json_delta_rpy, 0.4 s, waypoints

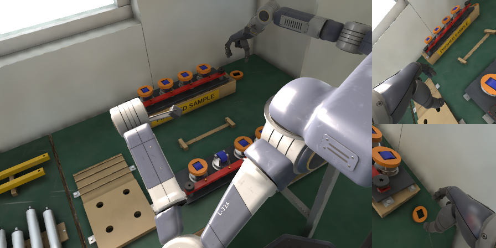R 722 -163 99, -1 0 -100, 95 32 0, 68, tips 15 5 125, 24 88 126, 6 88 125, -10 40 66, -21 39 59. L 423 399 153, 0 0 -100, -96 27 0, 66, tips 15 -6 125, 24 -87 126, 6 -88 125, -10 -40 66, -22 -39 60. Base. Camera -158 553 760, 66 -33 -68, -51 -86 -8

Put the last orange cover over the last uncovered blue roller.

{"right": {"position": {"x": -0.9, "y": 3.2, "z": -84.9}, "rotation": {"roll": -0.1, "pitch": -0.4, "yaw": 0.1}, "thumb": {"thumb_x": 0.0, "thumb_y": -0.2, "thumb_z": 0.0}, "index": {"index_x": 0.2, "index_y": 0.1, "index_z": 0.0}, "middle": {"middle_x": 0.0, "middle_y": 0.4, "middle_z": 0.0}, "ring": {"ring_x": -0.1, "ring_y": 0.2, "ring_z": -0.1}, "little": {"little_x": 0.4, "little_y": 0.0, "little_z": -0.6}}, "left": {"position": {"x": -0.2, "y": 0.3, "z": 0.0}, "thumb": {"thumb_x": 0.0, "thumb_y": 0.1, "thumb_z": 0.0}, "index": {"index_x": 0.0, "index_y": 0.7, "index_z": 0.0}, "middle": {"middle_x": 0.0, "middle_y": 0.6, "middle_z": 0.0}, "ring": {"ring_x": 0.0, "ring_y": -0.1, "ring_z": -0.2}, "little": {"little_x": 0.0, "little_y": -0.1, "little_z": -0.2}}, "base": {"forward": 0.0, "left": -0.1, "turn_left": 0.0}}
